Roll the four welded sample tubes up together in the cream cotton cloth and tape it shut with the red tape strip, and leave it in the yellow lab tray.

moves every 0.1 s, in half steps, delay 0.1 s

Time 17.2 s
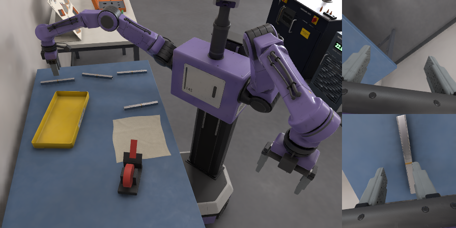C543 R358697537500600500526500403045e438617530 L576642345500600500579500439094e571587429

hold
R500500500
R501502496
R502508480500498500500
R504518465500496500500
R504530467
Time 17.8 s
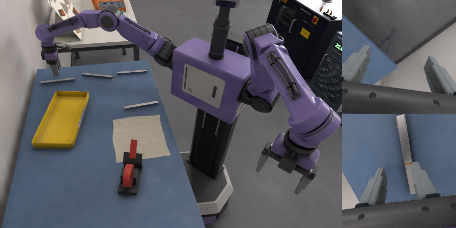C543 R358698536500600500526500403045e438617529 L577642346500600500579500439094e571587429

R502540479
R501546491
R501548497
R500540500
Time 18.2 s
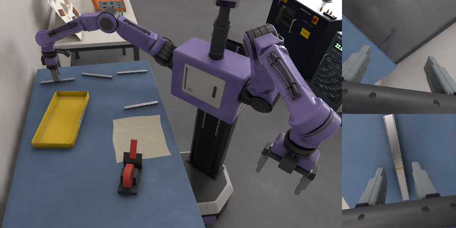C543 R358703532500600500527500404045e437619527 L577642345500600500579500439094e571587429

R500528500500500500460
R500516500500500500460
R500506500500500500475
hold
